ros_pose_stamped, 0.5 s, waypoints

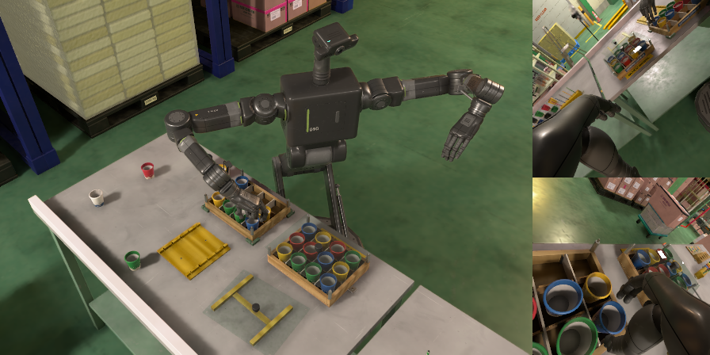R 348 -336 930, 0 1 -100, 30 95 1, 58, tips 14 11 124, 24 83 125, 7 84 126, -10 42 63, -22 40 57. L 352 399 1118, 0 1 -100, -50 87 0, 96, tips 15 12 123, 21 -106 124, 4 -106 125, -13 -107 122, -28 -104 102. Base. Camera 1637 -460 2265, -74 11 -66, 17 98 -4
right_pose: {position: {x: 0.3484, y: -0.3360, z: 0.9302}, orientation: {x: -0.152, y: -0.988, z: -0.003, w: 0.001}}
right_gripper: {position: 0.0576}
right_thumb: {thumb_x: 0.0145, thumb_y: 0.0106, thumb_z: 0.1245}
right_index: {index_x: 0.0235, index_y: 0.0829, index_z: 0.1253}
right_middle: {middle_x: 0.0068, middle_y: 0.0835, middle_z: 0.1256}
right_ring: {ring_x: -0.0096, ring_y: 0.0416, ring_z: 0.0634}
right_little: {little_x: -0.0217, little_y: 0.0401, little_z: 0.0574}
left_pose: {position: {x: 0.3518, y: 0.3986, z: 1.1181}, orientation: {x: -0.258, y: 0.966, z: 0.003, w: 0.001}}
left_gripper: {position: 0.0960}
left_thumb: {thumb_x: 0.0151, thumb_y: 0.0120, thumb_z: 0.1231}
left_index: {index_x: 0.0211, index_y: -0.1057, index_z: 0.1242}
left_middle: {middle_x: 0.0040, middle_y: -0.1062, middle_z: 0.1253}
left_ring: {ring_x: -0.0125, ring_y: -0.1069, ring_z: 0.1215}
left_little: {little_x: -0.0281, little_y: -0.1044, little_z: 0.1022}
base: {forward: 0.0000, left: 0.0000, turn_left: 0.000}

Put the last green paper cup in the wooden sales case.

right_pose: {position: {x: 0.3736, y: -0.4759, z: 0.9594}, orientation: {x: -0.420, y: -0.907, z: -0.003, w: 0.003}}
right_gripper: {position: 0.0581}
right_thumb: {thumb_x: 0.0146, thumb_y: 0.0107, thumb_z: 0.1245}
right_index: {index_x: 0.0235, index_y: 0.0831, index_z: 0.1253}
right_middle: {middle_x: 0.0068, middle_y: 0.0837, middle_z: 0.1256}
right_ring: {ring_x: -0.0101, ring_y: 0.0406, ring_z: 0.0650}
right_little: {little_x: -0.0212, little_y: 0.0396, little_z: 0.0591}
left_pose: {position: {x: 0.3513, y: 0.3986, z: 1.1182}, orientation: {x: -0.258, y: 0.966, z: 0.002, w: 0.002}}
base: {forward: 0.0001, left: 0.0001, turn_left: 0.000}
